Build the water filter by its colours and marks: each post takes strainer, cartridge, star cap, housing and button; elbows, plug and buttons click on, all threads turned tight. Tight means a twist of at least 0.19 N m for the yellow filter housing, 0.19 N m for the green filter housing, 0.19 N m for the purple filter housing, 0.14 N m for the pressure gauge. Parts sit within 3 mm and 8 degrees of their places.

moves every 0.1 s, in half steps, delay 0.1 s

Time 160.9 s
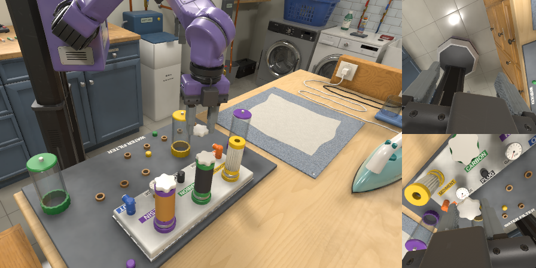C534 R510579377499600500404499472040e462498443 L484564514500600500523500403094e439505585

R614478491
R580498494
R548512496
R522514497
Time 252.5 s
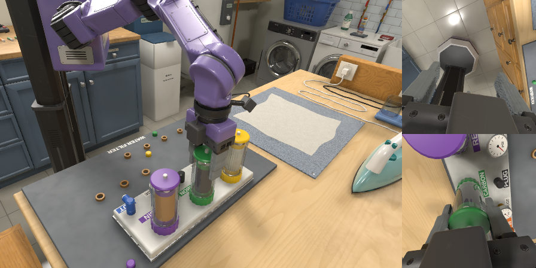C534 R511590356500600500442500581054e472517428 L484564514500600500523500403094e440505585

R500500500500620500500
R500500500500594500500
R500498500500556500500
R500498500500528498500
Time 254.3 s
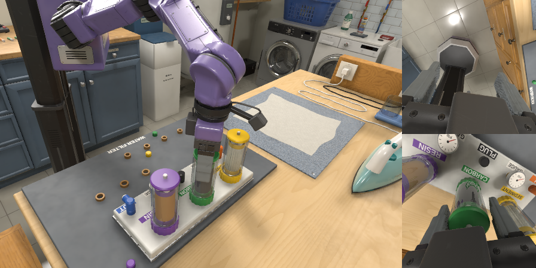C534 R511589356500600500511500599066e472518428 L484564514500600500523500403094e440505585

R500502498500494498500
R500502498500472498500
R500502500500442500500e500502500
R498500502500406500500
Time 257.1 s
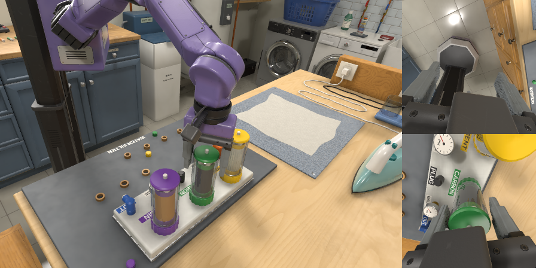C534 R511590356500600500598500479066e462509419 L484564514500600500523500403094e440505585

hold
hold
R500500500500506500500
R500500500500528500493
R500500500500558500500
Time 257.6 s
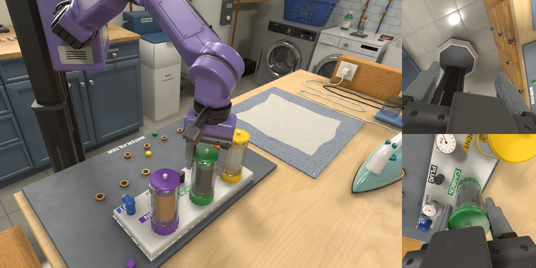C534 R511590356500600500598500480055e462509418 L484564514500600500523500403094e440505585

R500500500500594500500
R500500500500620500500e519510522
R500500500500636500500
R500500500500644500500
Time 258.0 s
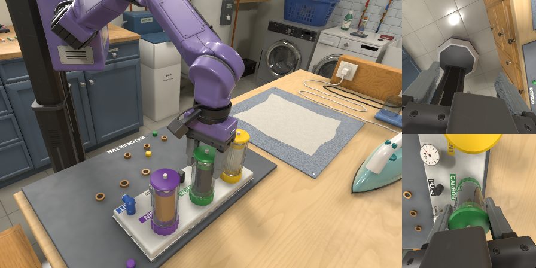C534 R511590356500600500580500440055e464509420 L484564514500600500523500403094e440505585

R500500502500646500500
R500500502500646500500e518516518
R500500500500646500500
R500500500500646502500
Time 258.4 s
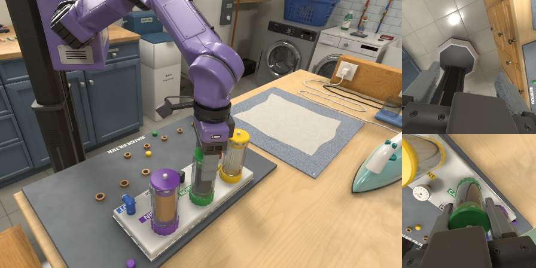C534 R511590356500600500510500400055e466511423 L484564514500600500523500403094e440505585

R500500500500646502500
R500500500500646500500e514514512
R498500500500646500500
R500500502500646500500
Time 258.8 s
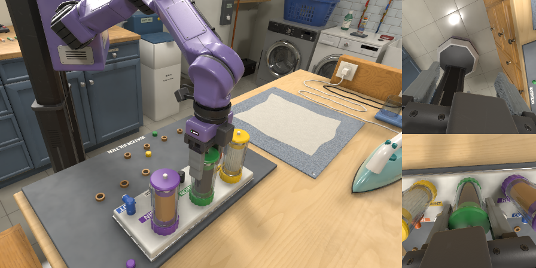C534 R511590356500600500433500426055e469513425 L484564514500600500523500403094e440505585

R500500502502646500500
R500500502502646500500e511514507
R500500502502646500500
R500500502502646500500
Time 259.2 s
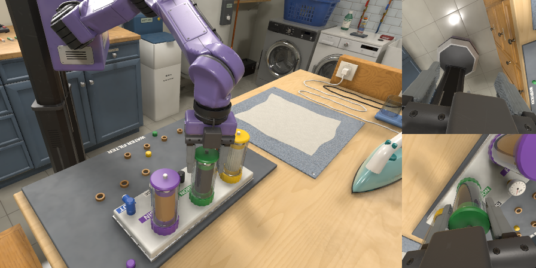C534 R511590356500600500400500501055e470515427 L484564514500600500523500403094e440505585

R500500502500646500500
R500500500500644500500e507512505
R500500500500634500500
R500500500500620500500
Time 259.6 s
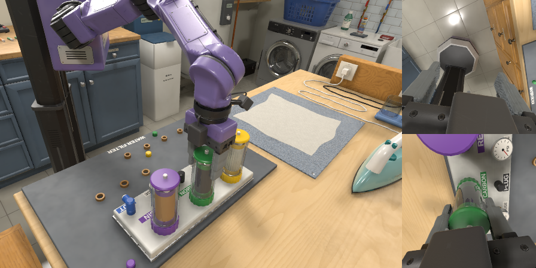C534 R511590356500600500433500575055e472517428 L484564514500600500523500403094e440505585

R500500500500602500500
R500500500500584500500
R500500502500564500500e505506505
R500500502500548500500
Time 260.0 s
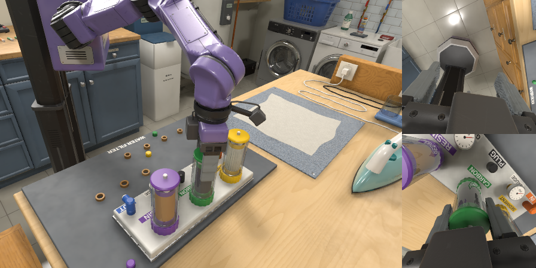C534 R511590356500600500489500599055e472518428 L484564514500600500523500403094e440505585

R500500502500530500500
hold
hold
hold
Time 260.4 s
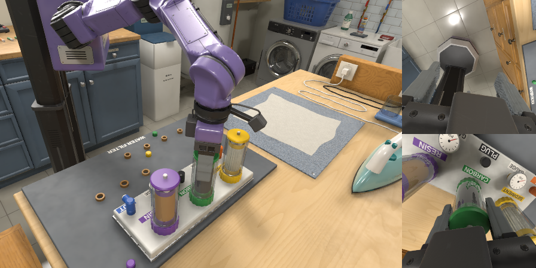C534 R511590356500600500510500599055e473519429 L484564514500600500523500403094e440505585

R500500500500502500511
hold
R498500500
R498490500
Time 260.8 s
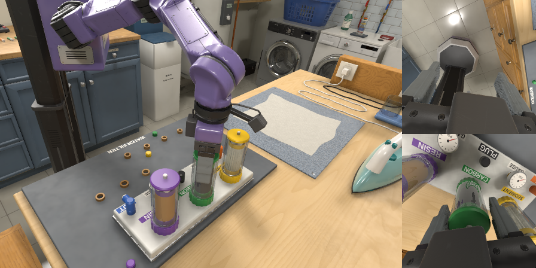C534 R511590356500600500511500599066e473519428 L484564514500600500523500403094e440505585

R498474500
R500446500
R500420502
R493412507500492500500
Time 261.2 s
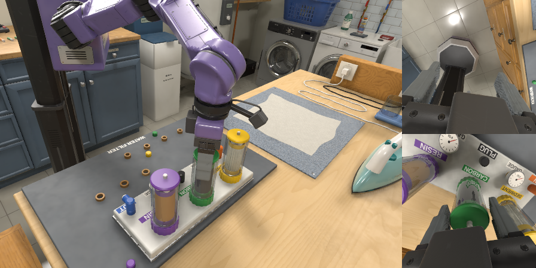C534 R511587356500600500511500599066e472517429 L484564514500600500523500403094e440505585

R484422518500480500463e485458522
R463448541500462500500e491454554
R438478568500442500500e493450590
R417506593500426500500e488448614
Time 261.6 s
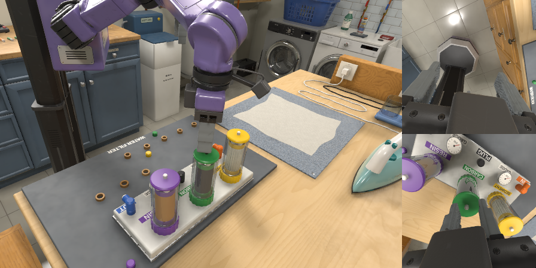C534 R509574358500600500502500600029e469510432 L484564514500600500523500403094e440505585

R403526609500416500500e483452623
R396540614500410502500e477460622
R394548616500408502500e472468614
R397562612500408502500e471478603
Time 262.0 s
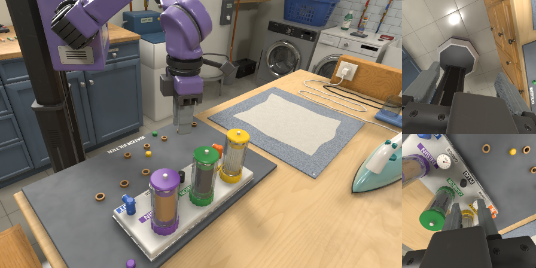C534 R495576374501600499458501591029e467501451 L484564514500600500523500403094e440505585

R403576607502408502500e471486588
R415596594500408502500e484498561
R429616576500410502500e500510532
R450622551500418502500e516518502
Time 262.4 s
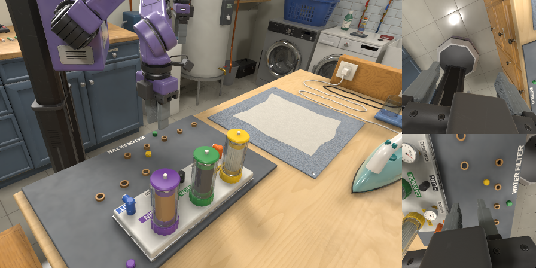C534 R479588392501600500418501558029e462498467 L484564514500600500523500403094e440505585

R468616530500428502500e525524479
R484592514500444502500e527524472
R493566507500460502500
R496538502500476500500
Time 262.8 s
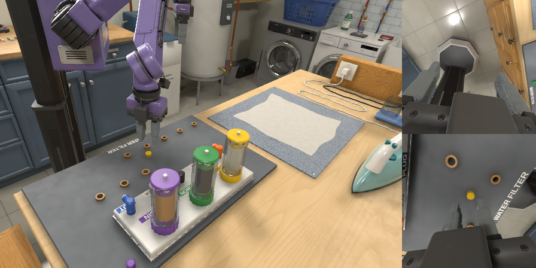C534 R472607399500600500402500518029e466502466 L484564514500600500523500403094e440505585

R498518502
hold
hold
hold
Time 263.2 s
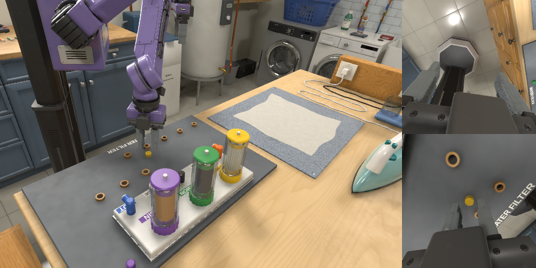C534 R472612399500600500400500508029e467503463 L484564514500600500523500403094e440505585

hold
R500500500
R500508500
R498516500
R498528500
R498534500
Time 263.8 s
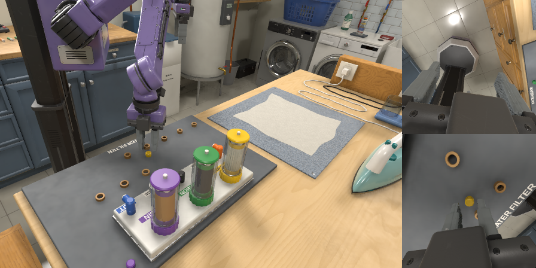C534 R472613399500600500400500508029e468504463 L484564514500600500523500403094e440505585

R500532500
R500524500
R500514500
R500506500500500500471
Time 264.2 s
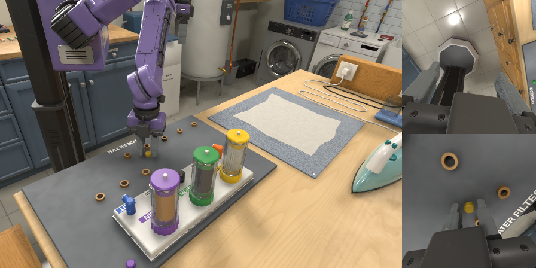C534 R472618399500600500400500508029e470506460 L484564514500600500523500403094e440505585

hold
hold
hold
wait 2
R500484500
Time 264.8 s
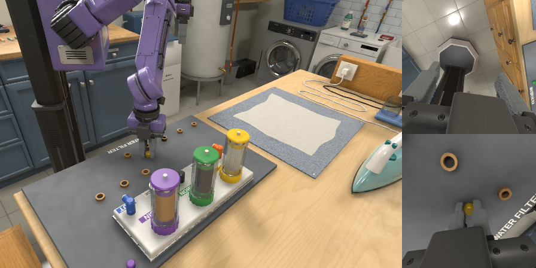C534 R472619399500600500400500508016e470506460 L484564514500600500523500403094e440505585

R500464500e489488522
R506430497e476476535
R514400496e465466545
R533378488e461462539
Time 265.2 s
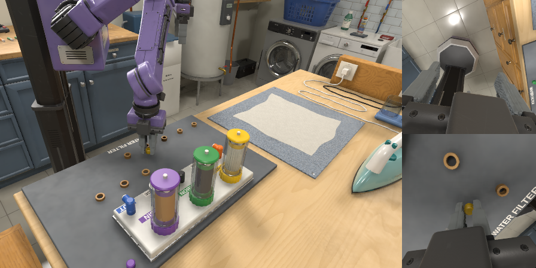C534 R472614399500600500400500508016e468504462 L484564514500600500523500403094e440505585

R552370479e465466527
R579380468e480478505
R600394459e496490482
R617412451e511502460
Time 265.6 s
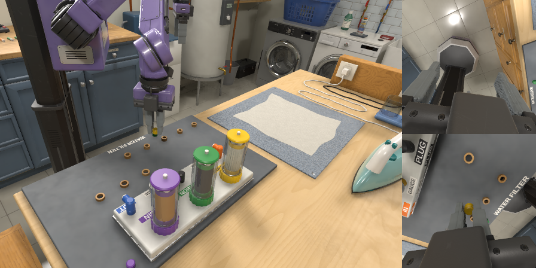C534 R479594396500600500400500508016e462499468 L484564514500600500523500403094e440505585

R626426448e519510443
R630436447e525518430
R632440447e526522422
R632444447e527530412
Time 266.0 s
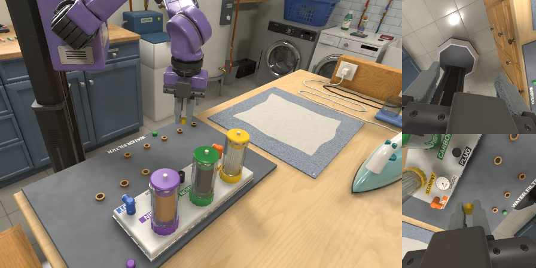C534 R499580388499600500400499508016e465500459 L484564514500600500523500403094e440505585

R628450447e526538404
R617466453e524546406
R598482461e521550413
R567502473
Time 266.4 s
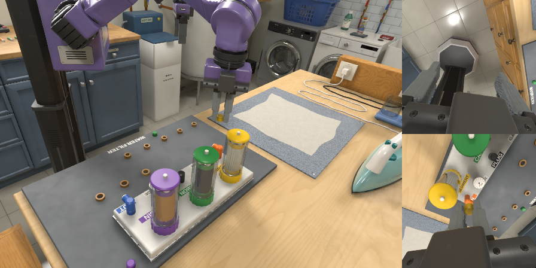C534 R521572379499600500400499508016e469505444 L484564514500600500523500403094e440505585

R540512485
R517514494
hold
hold
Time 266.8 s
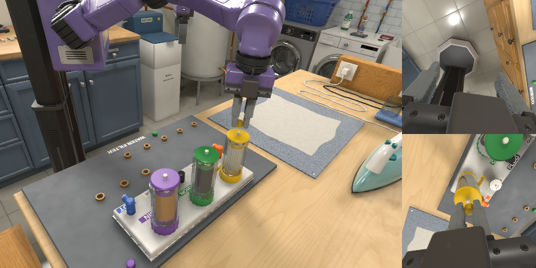C534 R530573376500600500400500508016e471511436 L484564514500600500523500403094e440505585

hold
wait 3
R500502502
hold
hold
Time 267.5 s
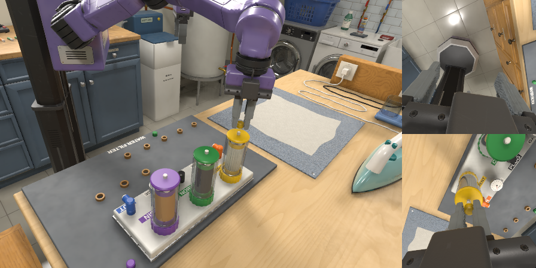C534 R530573376500600500400500508016e472512436 L484564514500600500523500403094e440505585

R500500500
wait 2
R500508500
R500516500
R500524500502500500500
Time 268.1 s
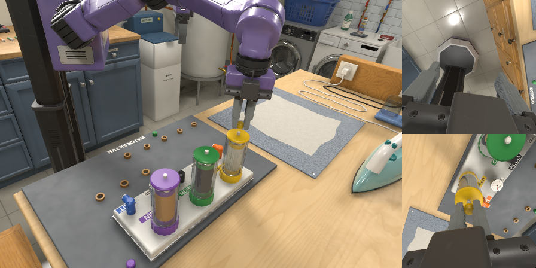C534 R530574376500600500400500508016e472512436 L484564514500600500523500403094e440505585

R500528500
R500530500
R500530500
R500526500
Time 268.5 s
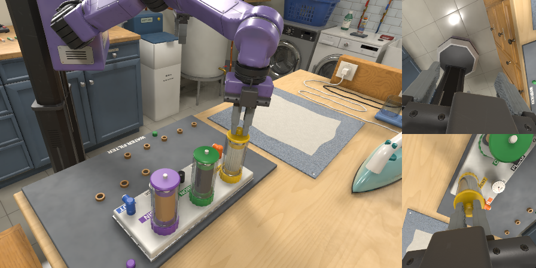C534 R530578375500600501400500508016e472513436 L484564514500600500523500403094e440505585

R500530500
R500532500
hold
hold
